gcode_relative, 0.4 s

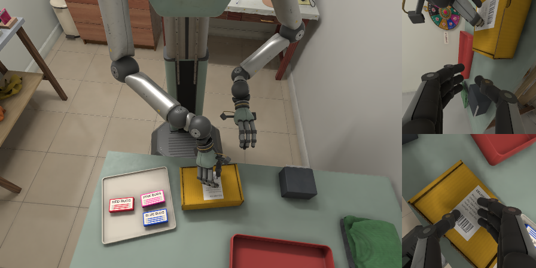R 563 74 106, 44 25 -86, 75 -63 20, 32, tips 0 -26 145, 23 24 147, 0 24 147, -23 24 147. L 447 209 153, 95 -1 -33, -33 0 -95, 20, tips 0 20 145, 23 -17 147, 0 -18 146, -23 -18 147. Base. Camera 883 -53 942, -53 9 -84, 9 99 6

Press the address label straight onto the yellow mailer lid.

T1 G91 G1 X-19.9 Y-0.4 Z-13.8 A0.0 B0.0 C0.0 S32.2
T2 G91 G1 X-0.5 Y0.0 Z0.2
